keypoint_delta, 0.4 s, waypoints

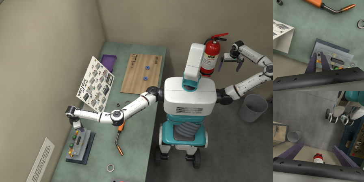R 626 1381 1139, 0 100 0, -100 0 9, 128. L -510 1459 706, 0 100 0, 31 0 -95, 18. Base. Camera 1600, -6 82 57, 100 7 0

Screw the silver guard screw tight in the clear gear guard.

R500500500 L500500499523500524477500479 B500500500
